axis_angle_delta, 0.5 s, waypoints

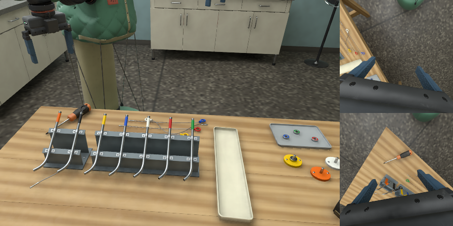R 587 -678 271, 0 1 -100, 6 100 1, 110. L 813 -66 384, 0 0 -100, 0 100 0, 110. Camera 1365 -1078 568, -51 67 -54, 79 62 2

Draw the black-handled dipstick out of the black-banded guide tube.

right position: 1.6 -3.7 -3.7; rotation: 0.13 -0.01 -0.99 17.6
left position: 0.0 0.0 0.0; rotation: -0.79 -0.61 0.10 0.1
